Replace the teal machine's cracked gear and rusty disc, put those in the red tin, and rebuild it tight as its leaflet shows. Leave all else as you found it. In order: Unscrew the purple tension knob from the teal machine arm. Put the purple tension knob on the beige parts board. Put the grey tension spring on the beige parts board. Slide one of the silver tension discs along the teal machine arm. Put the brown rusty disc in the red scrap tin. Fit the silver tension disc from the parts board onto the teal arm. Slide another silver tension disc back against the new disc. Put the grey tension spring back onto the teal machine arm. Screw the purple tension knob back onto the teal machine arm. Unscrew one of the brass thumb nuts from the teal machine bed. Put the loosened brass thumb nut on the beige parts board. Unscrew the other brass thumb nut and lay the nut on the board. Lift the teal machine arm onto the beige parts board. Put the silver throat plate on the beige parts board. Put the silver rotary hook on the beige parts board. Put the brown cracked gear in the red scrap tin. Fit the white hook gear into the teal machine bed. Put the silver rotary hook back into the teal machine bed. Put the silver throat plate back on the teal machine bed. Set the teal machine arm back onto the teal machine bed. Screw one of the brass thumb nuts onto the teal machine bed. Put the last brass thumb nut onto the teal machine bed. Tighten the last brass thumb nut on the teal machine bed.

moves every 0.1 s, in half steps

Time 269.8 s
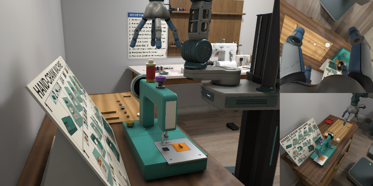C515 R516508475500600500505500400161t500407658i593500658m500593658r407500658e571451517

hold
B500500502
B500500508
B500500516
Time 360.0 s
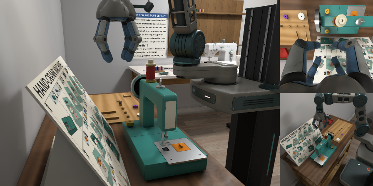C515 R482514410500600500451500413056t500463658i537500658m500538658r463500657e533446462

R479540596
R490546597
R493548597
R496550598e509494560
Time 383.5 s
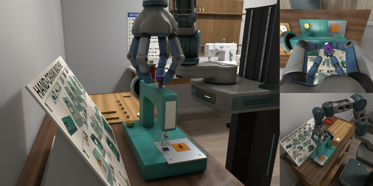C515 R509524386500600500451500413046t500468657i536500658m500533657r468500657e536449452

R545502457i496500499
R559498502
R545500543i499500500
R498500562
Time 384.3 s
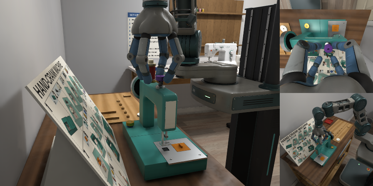C515 R509524386500600500451500413047t500468658i536500659m500533658r468500657e536449451

R545502457i496500499
R559500502
R545500543
R498500562
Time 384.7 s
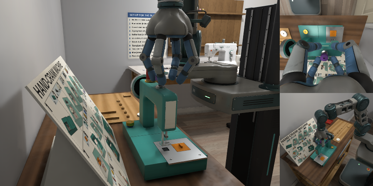C515 R518524387500600500451500413046t500467658i533500658m500533658r465500658e540448453

R457498545
R439502496
R454502455m500495498
R505500441m500498499e491522450
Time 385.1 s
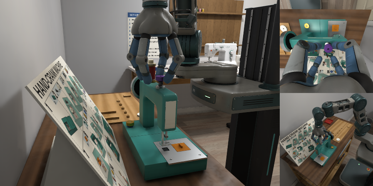C515 R508524384500600500451500413046t500468658i534500658m500532657r468500657e536449451

R546502458
R559498505
R543500542t500504499
R496500561t500501500
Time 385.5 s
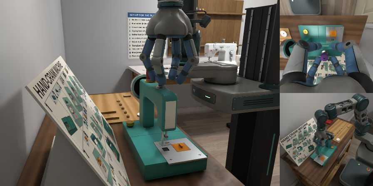C515 R517524387500600500451500413045t500468657i533500658m500532657r465500658e539448453

R457498545r505500499
R442502497m500498500r501500500
R455502457m500495499
R504500439m500499500
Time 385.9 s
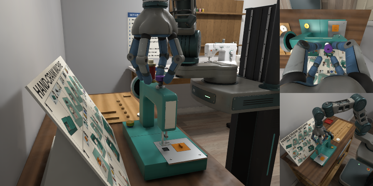C515 R508524384500600500451500413046t500468658i534500658m500532657r468500657e536450452

R545502457
R559498502
R545500543t500504499
R496500561t500501500
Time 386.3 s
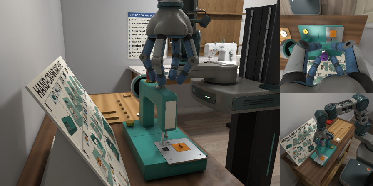C515 R517524387500600500451500413046t500468658i533500658m500532658r465500658e540448453

R457500545r505500499
R442502497
R457500455m500495499r501500500
R504500439
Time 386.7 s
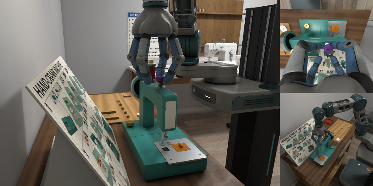C515 R509524384500600500451500413046t500468658i534500658m500533658r468500658e536449452

R545502457m500499500
R559498502t500502499
R546500539
R504502539
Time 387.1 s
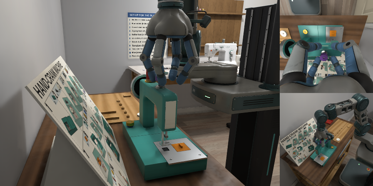C515 R518525386500600500451500413046t500468658i533500658m500532658r464500658e540448452

R471500509r506500498
R468500490r502500499
hold
hold
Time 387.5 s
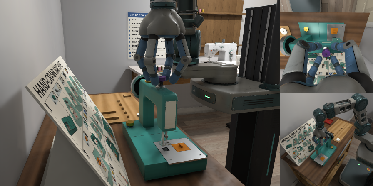C515 R513524385500600500451500413046t500468657i532500658m500532658r468500657e538449452

hold
Rt500512500i488500500m500487500r511500500
hold
Rt500512500i487500500m500487500r512500500
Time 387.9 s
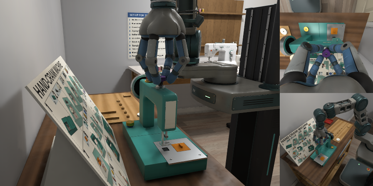C515 R513524385500600500451500413029t500476658i525500658m500524658r475500657e538448452

Ri494500500r511500500
Rt500501500i494500500m500499499r499500500
Rt500504498i495500498m500493497r504500498
Rt500510495i486500493m500484492r513500493
Rt500515492i480500488m500477488r522500488
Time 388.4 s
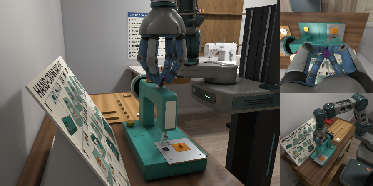C515 R513524385500600500451500413022t500480658i519500658m500521658r478500658e538448452

Rt500512494i484500491m500482491r518500491
Rt500511495i485500492r517500492
hold
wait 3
R498500501500528500500
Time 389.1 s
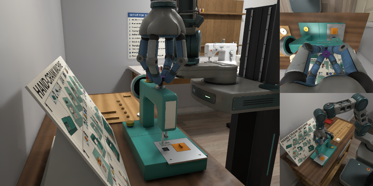C515 R513524385500600500449500414020t500481657i518500657m500520658r479500657e538448452

R498500501500558500500
R498500501500570500500i484500491m500481490r518500491
R498500501500572500500t500513494i481500490m499479489r520500490
R500500500500572500500t500514493i479500488m499477487r522500488
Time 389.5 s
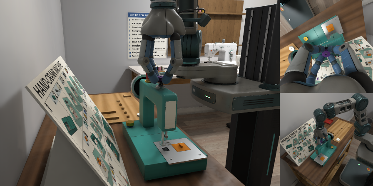C515 R513524385500600500417500444020t500481657i518500657m500520658r479500657e539448452

R500500500500570500500t500515493i478500488m499476487r523500488e497502500
R500498500500570500500m499476487
R500498503500570500500m499476487
R501500502500570500500
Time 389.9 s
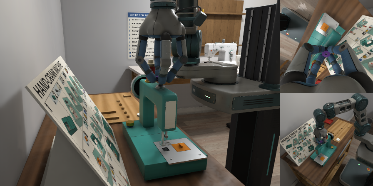C515 R513525385500600500400500493020t500481657i518500657m500519658r479500657e539448452

R501498502500570500500
R501498502500570500500
R501500502500570500500
R501498502500570500500
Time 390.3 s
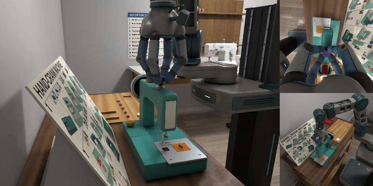C515 R513525385500600500413500549020t500481657i518500657m500520658r480500657e539447451

R501498502500572500500
R501498502500572500500
R501498502500570500500
R501500502500570500500
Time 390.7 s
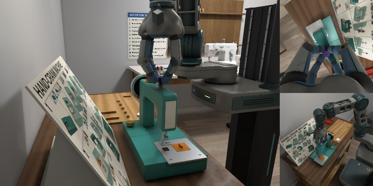C515 R513525385500600500448500586020t500481657i518500657m500520658r479500657e540447451

R501498502500572500500
R503498500500572500500
R503498500500566500500
R500500500500482500500
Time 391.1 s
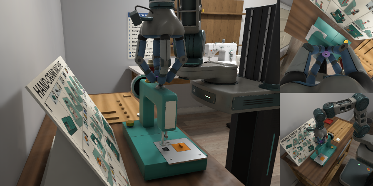C515 R513525385500600500489500599020t500481657i518500657m500520658r479500657e541446450

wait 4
Rt500510495i486500492m499484492r516500492
Rt500502499i497500498m500496498r504500498
Rt500498500i502500500m500502500r498500500
Rt500496500i503500500m500504500r496500500
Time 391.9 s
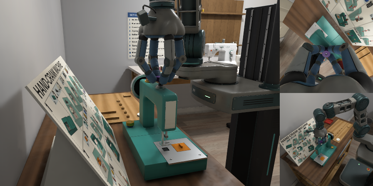C515 R513524385500600500471500596022t500480657i520500657m500521658r478500658e540446450

Rt500495500i506500500m500506500r495500500
Rt500495500i506500500r495500500
Rt500497500i504500500r498500500
Rm500501499
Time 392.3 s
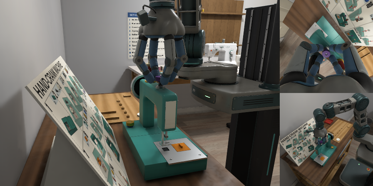C515 R513525385500600500471500596034t500474657i526500657m500527658r473500658e540446450

Rr501500500
hold
R501492502
R501474502
R501460502500496500500t500494500i507500500m500506500r494500500
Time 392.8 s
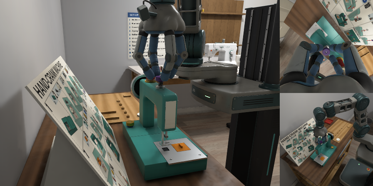C515 R513521385500600500471500596034t500474657i526500657m500526657r474500658e541446451

R506458500501484502500
R511468504503470503500r494500500
R519484504505452503500t500498500
R524498506507440505500
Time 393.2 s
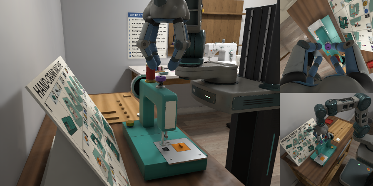C515 R515516386498600501451498587045t500468657i532500657m500532657r468500658e543445452

R525506508507434505500
R525506508507432505500
R525504508507432505500
R526504506507434505500
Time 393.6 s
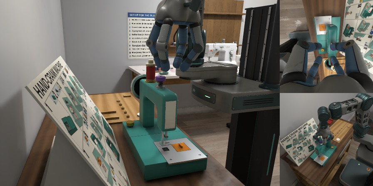C515 R521517388493600504413492548046t500468657i533500657m500532657r467500658e546444452

R526504506507434505500
R526504509505432506500
R523506509505432506500
R525506508507434505500
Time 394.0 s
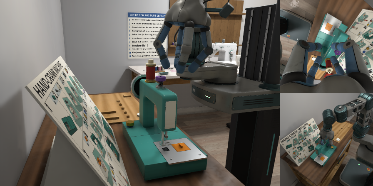C515 R525518389487599503401487507046t500468657i533500657m500532657r467500658e550443455

R525504508507434505500
R526504509507434505500
R526504509507434505500
R525504508507432505500
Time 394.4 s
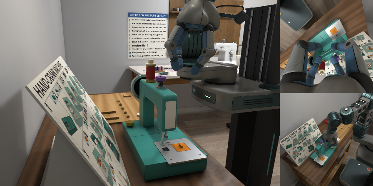C515 R531519391483599501410485459046t500468657i533500657m500532657r467500658e551442459

R524504506507432505500
R523508512507434505500
R521518516505436503500
R518530521505446503500t500491500i508500500m500509500r492500500
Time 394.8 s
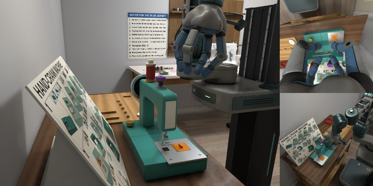C515 R536522393480598495445485418046t500468657i533500657m500532657r467500658e552442464

R513542528503470503500t500479500i520500500m500521500r480500500
R510556533500490500500t500469500i531500500m500531500r469500500
R505568540t500472500i530500500m500530500r470500500
R503576544
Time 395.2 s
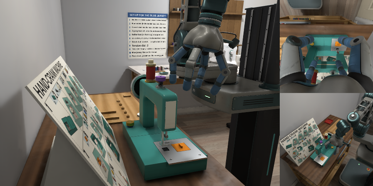C515 R538535401479598494453485413109t500435658i563500658m500563658r437500658e551442469

R505578546r490500499
R503578547
R503578547t500499500
R503574544e495506494
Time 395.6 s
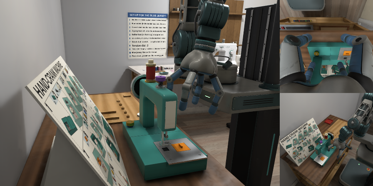C515 R539552410480598494453485413119t500431658i569500658m500569657r431500657e550442470

R504560536e496508493
R503542529e499506493
R502522512e499502496
Re503504500
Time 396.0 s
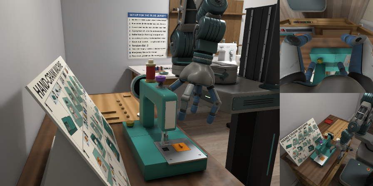C515 R539559415480598494453485413120t500431658i569500658m500569657r431500657e550443468

hold
hold
hold
hold
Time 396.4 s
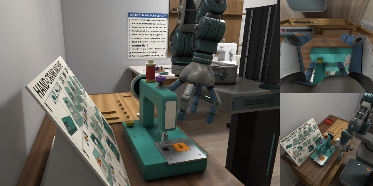C515 R539559415480598494453485413120t500431658i569500658m500569657r431500657e550443468

R499516498
R498534494
R496542493e506520466
R495536491e503518469
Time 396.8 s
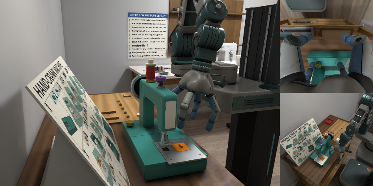C515 R538566414480598495452485413120t500431658i569500658m500569657r431500657e550445463

R495520491500500500500
R494506484
R491500484
R490498488
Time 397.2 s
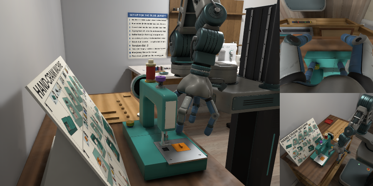C515 R537568412480598495452486413120t500431658i569500658m500569657r432500657e550447459

R487498488r499500500
R482500491
R478500495r496500500
R477500498r494500500
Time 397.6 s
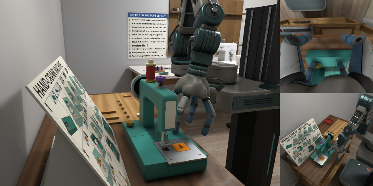C515 R535568412480598496450486414120t500431658i569500658m500569657r434500657e550447458

R480500498r493500500
R482498497
R485498494
R489500491
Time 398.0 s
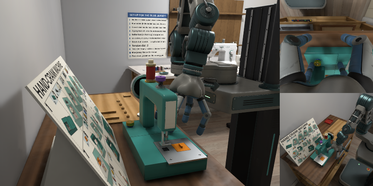C515 R531568412480598495452485414120t500431658i569500658m500569657r427500657e548447459

R501500483r502500500
R513500476
R512498471r505500501
R507498468r510500502
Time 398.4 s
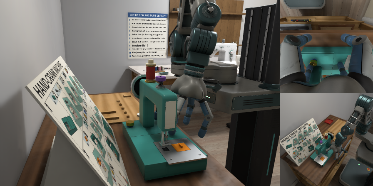C515 R532568408480598495452486414120t500431658i569500658m500569657r418500656e548448456

R507498468r516500502
R511500470r519500502
R522500476r521500502
R531500484r520500502
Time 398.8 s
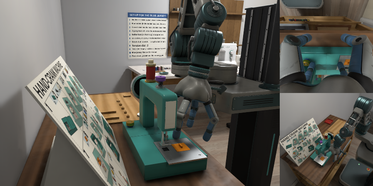C515 R535568402480598495453486413120t500431658i569500658m500569657r434500658e549449452

R528500500r508500501
R519500513r497500500
R506500526r492500500
R496500532r492500499
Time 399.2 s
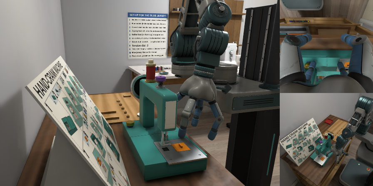C515 R538568404480598494453485413120t500431658i569500658m500569657r435500658e551448453

R493500532
R495500531
R494500534r492500500
R490500532r488500500
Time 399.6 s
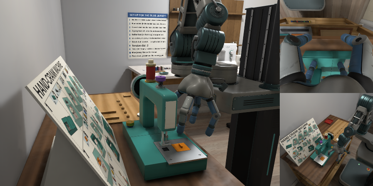C515 R538567410480598494453485413120t500431658i569500658m500569657r440500658e550447458

R479502525r486500499
R472500510r486500499
R480500488
R493500470r497500500
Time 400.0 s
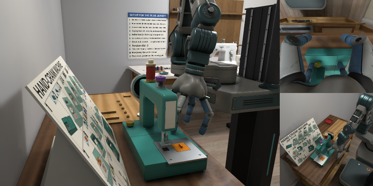C515 R533568412480598495452485413120t500431658i569500658m500569657r424500657e549447460

R499500464r503500500
R499498462r508500501
R502498462r514500502
R509500464r518500502
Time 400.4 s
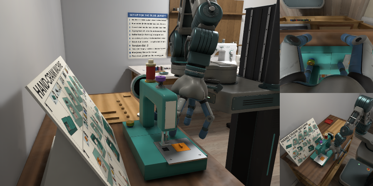C515 R532567405480598495452485414120t500431658i569500658m500569657r416500655e548448455

R522500473r521500502
R529500488r523500502
R522500513r519500501
R505500530r502500501
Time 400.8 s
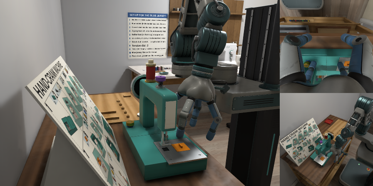C515 R536567403480598495453485413120t500431658i569500658m500569657r438500657e550448453

R498500535r494500500
R500500534r491500500
R497502537r488500500
R491500536r485500500
